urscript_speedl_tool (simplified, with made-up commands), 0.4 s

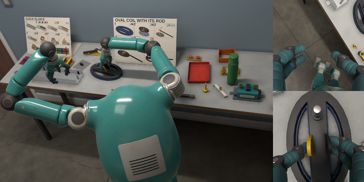R -412 1188 1500, -28 94 19, 52 -2 85, 34, tips 0 -24 144, 12 27 146, -12 27 146. L -560 932 1145, -13 95 28, 82 -5 58, 50, tips 0 34 145, 12 -33 147, -12 -33 147. Base. Camera 1234, -11 69 72, 99 16 0

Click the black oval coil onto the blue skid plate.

right: speedl(in_tool([0.025, 0.000, -0.070, 0.00, 0.00, 0.00]), a=5)
right: rq_move(216)
right: set_thumb([0.000, 0.000, 0.000])
right: set_index([0.000, 0.000, 0.000])
right: set_middle([0.000, 0.000, 0.000])
left: speedl(in_tool([0.000, 0.000, 0.000, 0.00, 0.00, 0.00]), a=5)
left: rq_move(155)
left: set_thumb([0.000, 0.000, 0.000])
left: set_index([0.000, 0.000, 0.000])
left: set_middle([0.000, 0.000, 0.000])
set_base([0.000, 0.000, 0.000])
